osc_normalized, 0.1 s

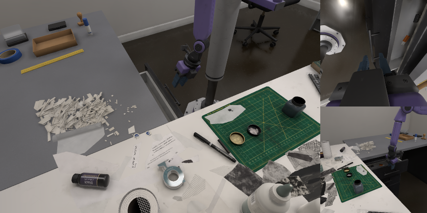R 357 176 124, 33 -23 -92, 94 12 31, 32. Camera 650 738 691, -21 -62 -75, -91 40 -8

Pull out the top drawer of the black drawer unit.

[0.008, -0.023, -0.051, 0.014, -0.011, -0.061, 0.32]
